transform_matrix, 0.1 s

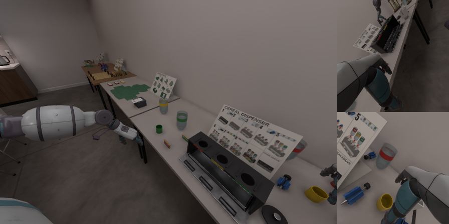R 703 -546 114, -2 -1 -100, 96 -29 -1, 85, tips 21 -13 152, 22 130 153, 8 55 98. L 558 438 110, 21 7 -97, -31 95 1, 59, tips 21 -3 153, 21 -112 154, 9 -54 93. Base. Camera 196 35 683, 76 33 -56, 39 -92 0
right matrix: 0.286 0.958 -0.019 0.703 0.958 -0.286 -0.011 -0.546 -0.016 -0.015 -1.000 0.114; gripper: 0.085; thumb: 0.021 -0.013 0.152; index: 0.022 0.130 0.153; middle: 0.008 0.055 0.098
left matrix: -0.927 -0.309 0.212 0.558 -0.300 0.951 0.075 0.438 -0.225 0.006 -0.974 0.110; gripper: 0.059; thumb: 0.021 -0.003 0.153; index: 0.021 -0.112 0.154; middle: 0.009 -0.054 0.093
base: 0.000 0.000 0.000

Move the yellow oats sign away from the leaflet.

right thumb: 0.022 -0.014 0.152; index: 0.022 0.129 0.152; middle: 0.008 0.055 0.093
left matrix: -0.927 -0.309 0.212 0.558 -0.300 0.951 0.075 0.438 -0.224 0.006 -0.974 0.110; thumb: 0.021 -0.004 0.153; middle: 0.009 -0.055 0.092
